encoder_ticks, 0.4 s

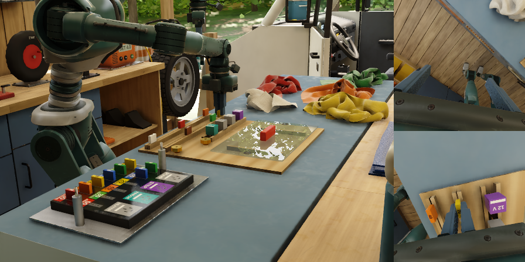R joints 82 17 -98 82 -96 79 3, 484 -37 40, -1 0 -100, 89 -45 -1, 8. L joints -30 126 30 110 118 -76 34, 411 325 234, 0 0 -100, 0 -100 0, 110. Torso joints 437. Base. Camera 468 -1590 435, -4 96 -29, 100 3 -3
2986,2239,930,2983,961,2944,2085,8,1709,3476,2387,3295,3385,1185,2437,110,437,0,0,2048

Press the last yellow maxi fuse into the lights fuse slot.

3038,2332,959,3095,993,2992,2181,0,1709,3477,2387,3295,3385,1185,2438,110,437,0,0,2048
